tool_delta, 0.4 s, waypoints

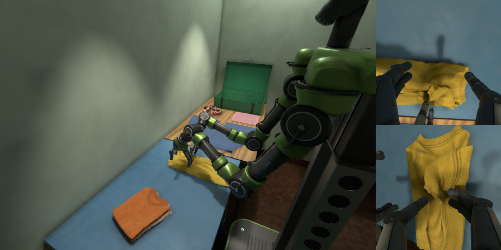R 46 672 917, -22 93 -28, 32 34 88, 36, tips 0 -27 145, 12 26 146, -12 27 146. L -29 658 811, 0 100 0, -90 0 43, 104, tips 0 61 145, 12 -59 147, -12 -60 147. Base. Camera 742, 1 46 89, 100 -2 0

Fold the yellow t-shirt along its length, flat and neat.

R502507483487498501501t500500500i500500500m500501500 L500500500500500500501t500500500i500500500m500500500 B500500500
